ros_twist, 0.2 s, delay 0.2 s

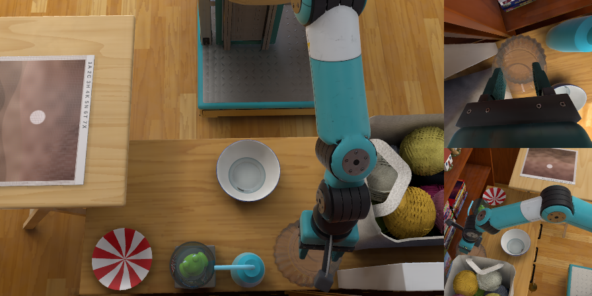R 862 -20 672, 33 -2 -94, -9 -100 -1, 51. Camera 922 -211 1483, -31 1 -95, 2 100 0

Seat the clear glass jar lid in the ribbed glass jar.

twist: {linear: {x: 0.001, y: 0.000, z: -0.027}, angular: {x: 0.00, y: 0.00, z: 0.00}}
gripper: {position: 0.042}
